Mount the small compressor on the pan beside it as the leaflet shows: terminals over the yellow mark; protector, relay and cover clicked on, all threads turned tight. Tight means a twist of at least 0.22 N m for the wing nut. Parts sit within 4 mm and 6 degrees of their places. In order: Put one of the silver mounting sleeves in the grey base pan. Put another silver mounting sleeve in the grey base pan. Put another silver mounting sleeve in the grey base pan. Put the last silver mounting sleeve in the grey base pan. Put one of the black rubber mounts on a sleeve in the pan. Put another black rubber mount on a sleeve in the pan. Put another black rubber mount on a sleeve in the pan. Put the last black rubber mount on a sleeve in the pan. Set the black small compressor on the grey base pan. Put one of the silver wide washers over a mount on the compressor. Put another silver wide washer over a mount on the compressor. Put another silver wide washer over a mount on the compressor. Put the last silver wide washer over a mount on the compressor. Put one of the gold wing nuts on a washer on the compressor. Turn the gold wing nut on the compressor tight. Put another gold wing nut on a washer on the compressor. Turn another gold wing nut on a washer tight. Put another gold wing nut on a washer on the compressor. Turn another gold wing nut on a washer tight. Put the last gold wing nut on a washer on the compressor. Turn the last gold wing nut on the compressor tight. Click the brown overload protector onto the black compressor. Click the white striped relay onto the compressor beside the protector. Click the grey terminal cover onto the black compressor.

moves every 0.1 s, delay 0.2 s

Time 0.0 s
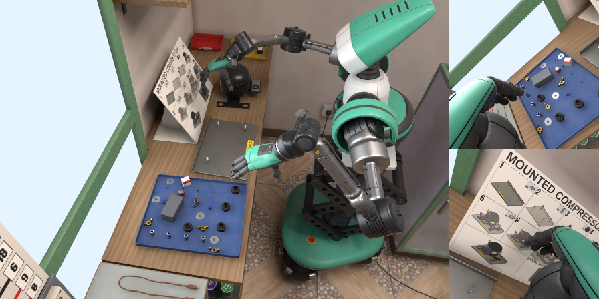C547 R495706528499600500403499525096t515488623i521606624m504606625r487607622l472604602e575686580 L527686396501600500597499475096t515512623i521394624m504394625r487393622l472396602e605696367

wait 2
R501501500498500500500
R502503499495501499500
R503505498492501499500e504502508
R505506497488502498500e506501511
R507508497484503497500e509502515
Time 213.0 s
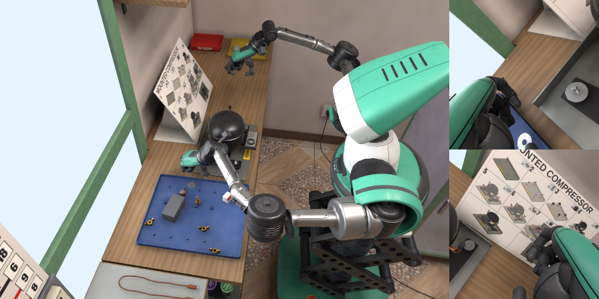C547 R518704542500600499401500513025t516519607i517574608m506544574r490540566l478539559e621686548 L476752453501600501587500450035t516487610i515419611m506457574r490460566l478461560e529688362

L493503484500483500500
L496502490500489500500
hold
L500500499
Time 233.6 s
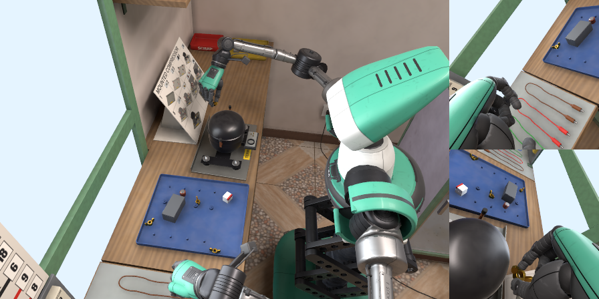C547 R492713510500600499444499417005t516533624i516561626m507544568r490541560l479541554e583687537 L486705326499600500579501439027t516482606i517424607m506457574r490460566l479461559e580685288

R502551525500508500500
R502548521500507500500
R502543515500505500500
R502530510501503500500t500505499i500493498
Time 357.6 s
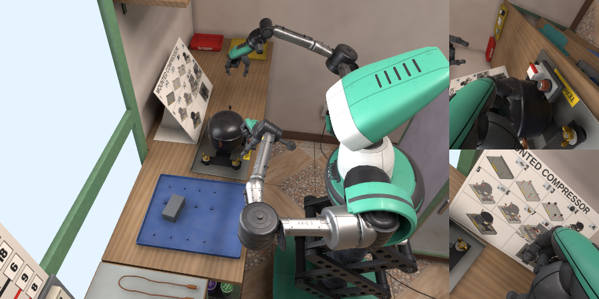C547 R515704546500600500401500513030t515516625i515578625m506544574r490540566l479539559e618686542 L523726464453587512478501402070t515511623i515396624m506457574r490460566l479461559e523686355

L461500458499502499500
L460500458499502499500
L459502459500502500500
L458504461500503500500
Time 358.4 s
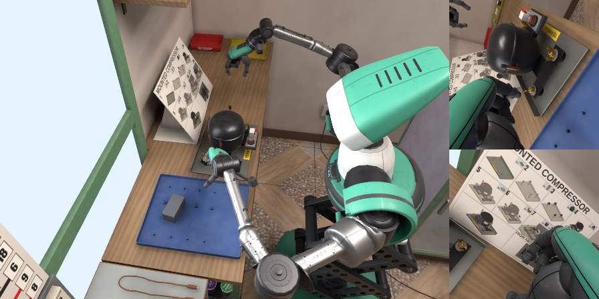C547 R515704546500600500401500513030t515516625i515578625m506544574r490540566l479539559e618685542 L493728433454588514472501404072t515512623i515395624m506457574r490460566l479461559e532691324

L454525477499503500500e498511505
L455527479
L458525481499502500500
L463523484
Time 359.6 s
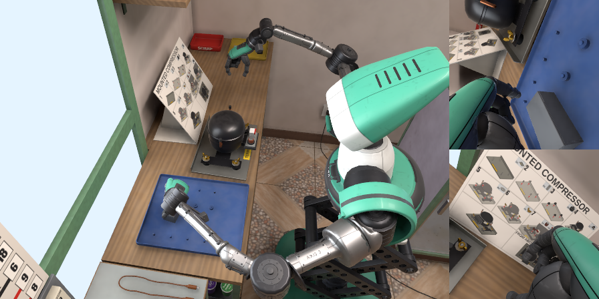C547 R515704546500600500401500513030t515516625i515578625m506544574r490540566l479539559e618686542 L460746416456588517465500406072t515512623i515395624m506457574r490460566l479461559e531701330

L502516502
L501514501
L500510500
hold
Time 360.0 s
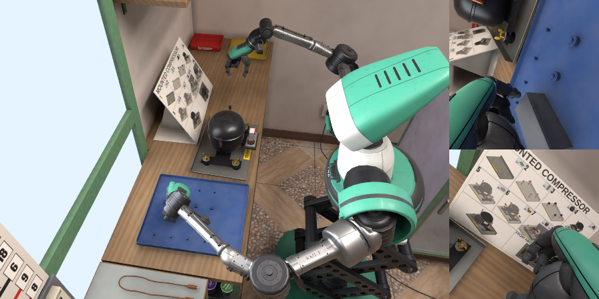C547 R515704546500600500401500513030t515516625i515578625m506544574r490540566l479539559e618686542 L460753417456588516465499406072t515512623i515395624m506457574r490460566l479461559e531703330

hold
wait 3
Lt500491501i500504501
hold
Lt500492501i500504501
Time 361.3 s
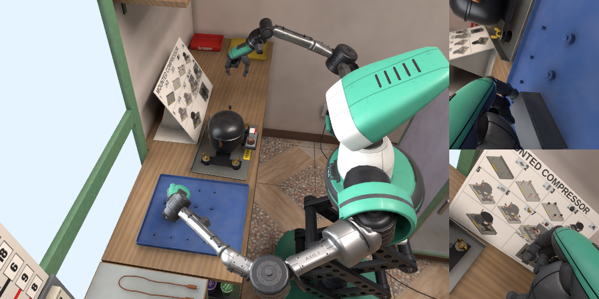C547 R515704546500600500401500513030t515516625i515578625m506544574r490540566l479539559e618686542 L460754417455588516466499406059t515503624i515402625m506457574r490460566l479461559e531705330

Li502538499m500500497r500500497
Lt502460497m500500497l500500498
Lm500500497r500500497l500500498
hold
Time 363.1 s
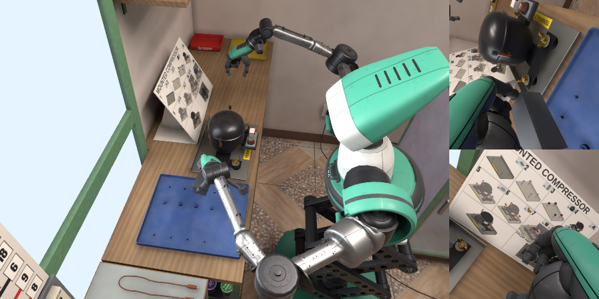C547 R515704546500600500401500513030t515516625i515578625m506544574r490540566l479539559e618686542 L489732431454588514470499405058t515502624i515403626m506455563r490458556l478458551e532692324

L545489536500498499500
L544493539500498500500e488488533
L543497540500498500500e488490539
L543498541501498500500e490491543
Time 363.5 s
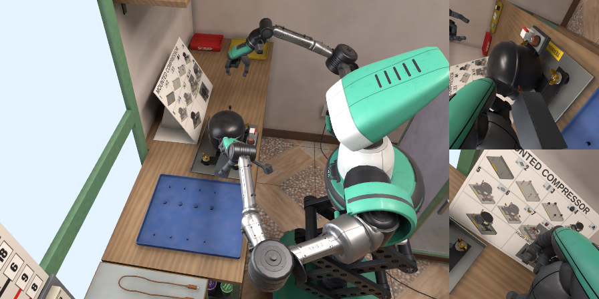C547 R515704546500600500401500513030t515516625i515578625m506544574r490540566l479539559e618686542 L507725444455588512473499404058t515502624i515403626m506455563r490458556l478458551e528687332

L542500542501498500500
L541499543500498500500
L538500544500497500500
L526499549
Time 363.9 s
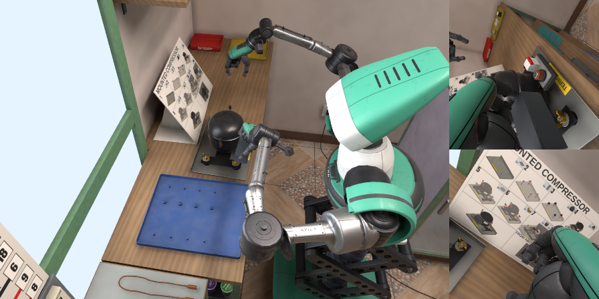C547 R515704546500600500401500513030t515516625i515578625m506544574r490540566l479539559e618686542 L524724461454588511476499403058t515502624i515403626m506455563r490458556l478458551e524683349

L512500553501498500500e507496555
L502504547500498500500
L497507536
L497507520
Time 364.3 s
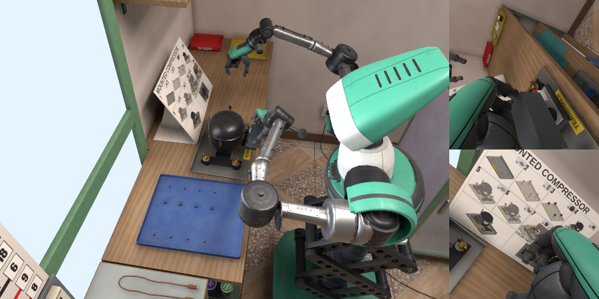C547 R515704546500600500401500513030t515516625i515578625m506544574r490540566l479539559e618686542 L535725480454588509480499402058t515502624i515403626m506455563r490458556l478458551e524682372

hold
hold
L499499498501500500500
hold
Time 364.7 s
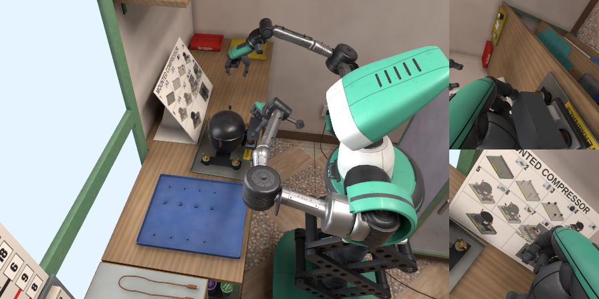C547 R515704546500600500401500513030t515516625i515578625m506544574r490540566l479539559e618685542 L534727490454588508481498402058t515502624i515403626m506455563r490458556l478458551e527683381

L499504499
L498511499501500500500
L497517498
L497518497501500499500
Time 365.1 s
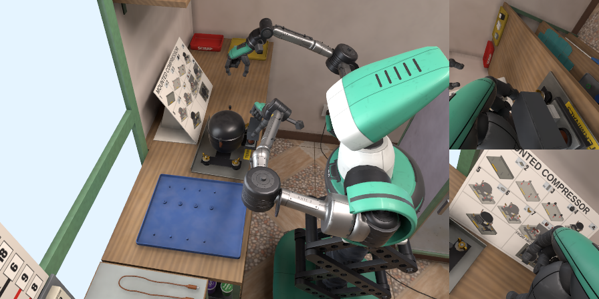C547 R515704546500600500401500513030t515516625i515578625m506544574r490540566l479539559e618685542 L534727490454588508481499402058t515502624i515403626m506455563r490458556l478458551e527683381

L497516498
L498510499
L499505501
L499503501
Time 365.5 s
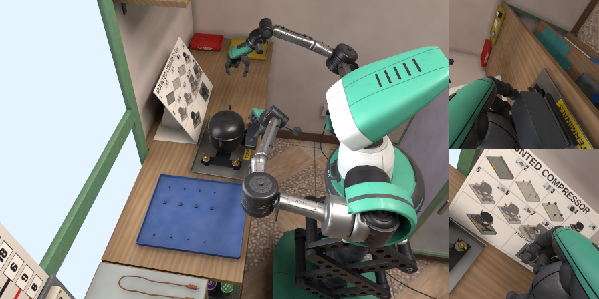C547 R515704546500600500401500513030t515516625i515578625m506544574r490540566l479539559e618685542 L533734489455589509481501402058t515502624i515403626m506455563r490458556l478458551e526687379

L498503501
L496502500
L498501501
L500501502
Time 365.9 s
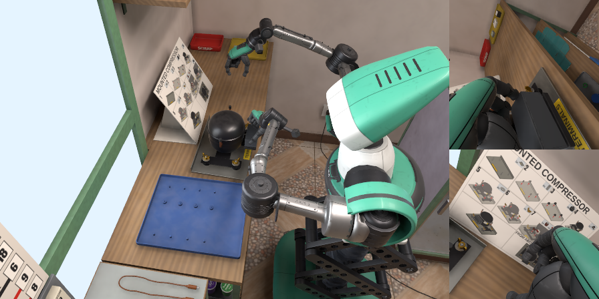C547 R515704546500600500401500513030t515516625i515578625m506544574r490540566l479539559e618685542 L532736489455589509481501402058t515502624i515403626m506455563r490458556l478458551e526688379

L502501501
L503501499
L502500498
L500500497
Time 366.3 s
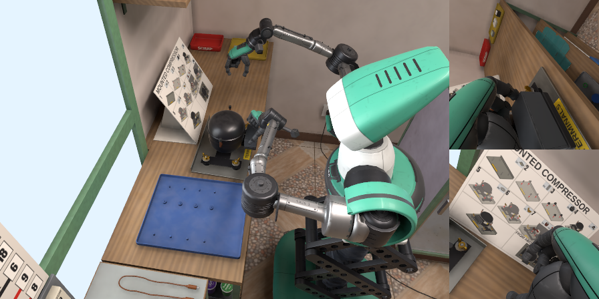C547 R515704546500600500401500513030t515516625i515578625m506544574r490540566l479539559e618685542 L532736490455589509481501402058t515502624i515403626m506455563r490458556l478458551e526689380

L499500498
L499501499
L499501500
hold
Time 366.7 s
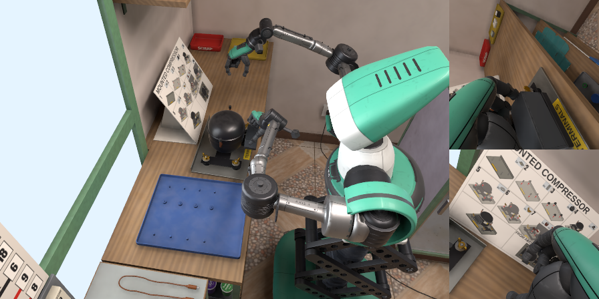C547 R515704546500600500401500513030t515516625i515578625m506544574r490540566l479539559e618685542 L532737489455589510481501402058t515501625i515403626m506455563r490458556l478458551e526689379

hold
L499504499
L499507499501500499500
L499511499
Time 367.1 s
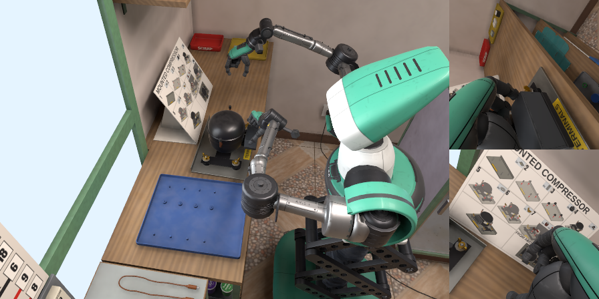C547 R515704546500600500401500513030t515516625i515578625m506544574r490540566l479539559e618685542 L532737490455589509481501402058t514501624i515403626m506455563r490458556l478458551e526689380

L498514499
L498517499t506460497i503538499r500499499e500516500
L497519499t505460497i503539499e500519499
Le500516499
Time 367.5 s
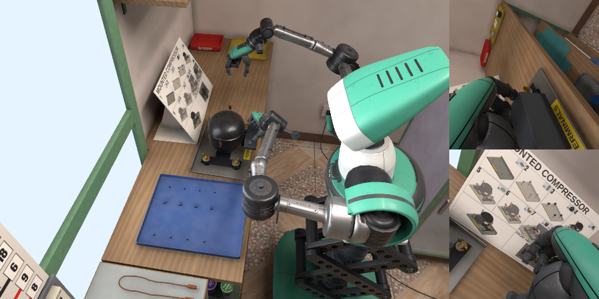C547 R516703546500600500401500513030t515516625i515578625m506544574r490540566l479539559e618685542 L533738490455589511481502402058t510501624i513402625m506455563r490458556l478458551e526690379

hold
hold
L495511499
L495506499
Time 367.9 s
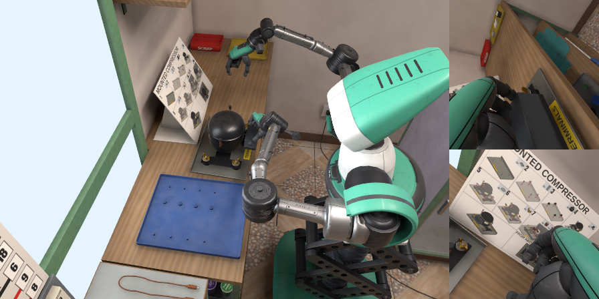C547 R516703545500600500401500513030t515516625i515578625m506544574r490540566l479539559e618686542 L533738490454588511482503402058t508501624i511403625m506455563r490457556l478458551e526694379

L495500499
L496496499
L497495499
L498495499
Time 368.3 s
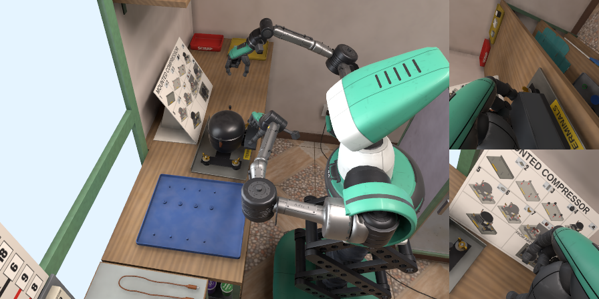C547 R515704546500600500401500513030t515516625i515578625m506544574r490540566l479539559e618686542 L533738490455589510481502402058t510501624i513403625m506455563r490457556l478458551e526693379

L498495499t502461497
hold
hold
L499498499t500480501i500520502
L499500499t499500500i500500501
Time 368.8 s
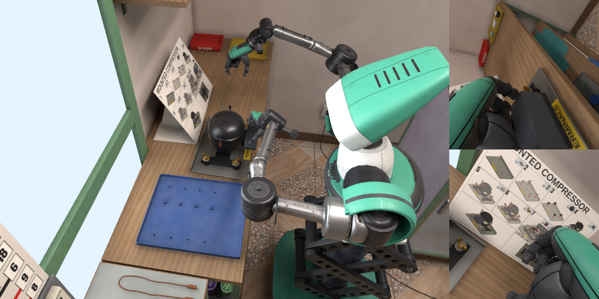C547 R515704546500600500401500513030t515516625i515578625m506544574r490540566l479539559e618686542 L532737490456589510481501402057t514501624i515402625m506455563r490457556l478458551e526693379

Lt500501500i500499500
Lt500501500i500499500
L499500499500499500500t500501500
Lt500502500i500501500
Lt501508499i500497499m500501504r500501504l500501503
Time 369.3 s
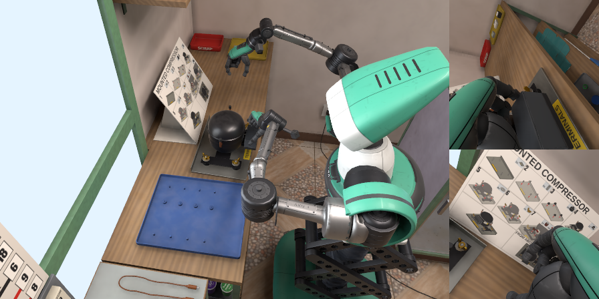C547 R515704546500600500401500513030t515516625i515578625m506544574r490540566l479539559e618686542 L532737490455589511481502402063t514504624i515397625m506455563r490457556l478458551e526693379

Lt501510498i500496499m500502507r500501503
Lt501506499i500496499m500502507r500502507l501502506
Li500497499m500501507r500501504l500501503
Lm500500505l500500503
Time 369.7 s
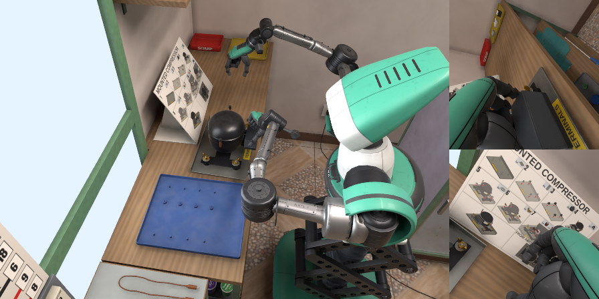C547 R515704546500600500401500513030t515516625i515578625m506544574r490540566l479539559e618686542 L532737489455589510482502402072t514512623i515394624m506456568r490458559l478459553e526693379

L500498500r500500502l500500502
L500487500i500501500r500500502
L501473498r500500502
L503461491r500500502l501500501
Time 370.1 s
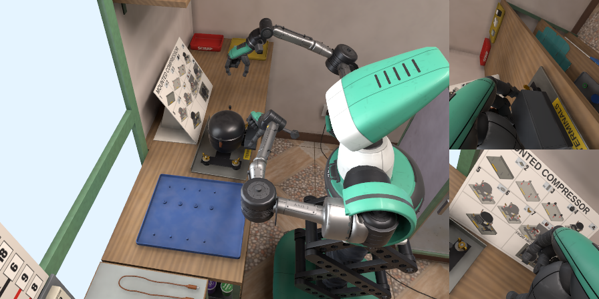C547 R515704546500600500401500513030t515516625i515578625m506544574r490540566l479539559e618686542 L532737489455589510482502402073t515513623i515393623m506457573r490459563l478460557e526693379

L505455484
L507452478e497476483
L507453475l500501501e498476482
L507458477e499479484
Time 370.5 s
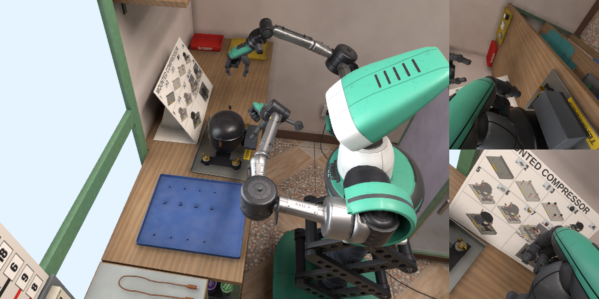C547 R515704546500600500401500513030t515516625i515578625m506544574r490540566l479539559e618686542 L533721485455589510482502402072t515513623i515394623m506457574r490459565l479460559e525687376

L506466481e499485486
L503479488
hold
hold
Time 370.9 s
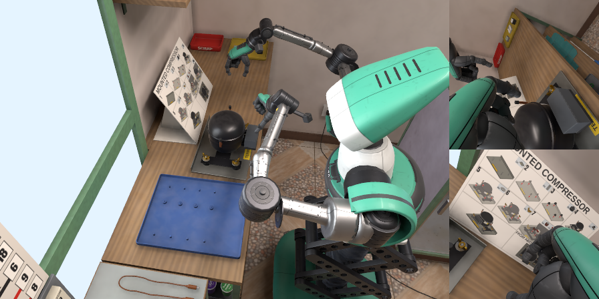C547 R515704546500600500401500513030t515516625i515578625m506544574r490540566l479539559e618686542 L536707477455589510482502402072t515513623i515394623m506457574r490459565l479461559e525679370

hold
L501500500
hold
hold
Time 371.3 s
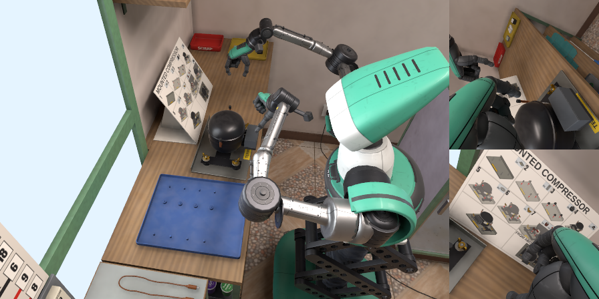C547 R515704546500600500401500513030t515516625i515578625m506544574r490540566l479539559e618686542 L535705476455589510482501402072t515513623i515394623m506457574r490459565l479461559e524678369

hold
hold
hold
hold
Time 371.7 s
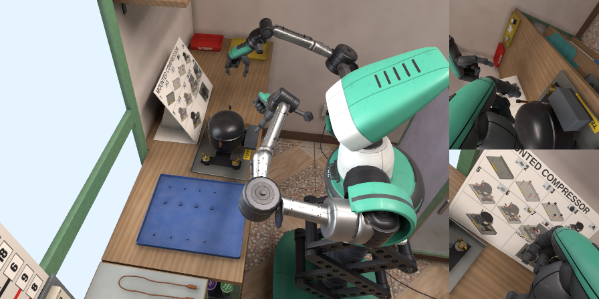C547 R515704546500600500401500513030t515516625i515578625m506544574r490540566l479539559e618686542 L536705476455589510482501402072t515513623i515394623m506457574r490459565l479461559e525678369

hold
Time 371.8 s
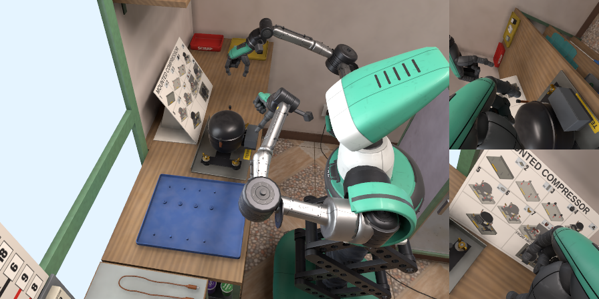C547 R515704546500600500401500513030t515516625i515578625m506544574r490540566l479539559e618686542 L536705476455589510482501402072t515513623i515394623m506457574r490459565l479461559e525678369

hold
hold
hold
hold
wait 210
done
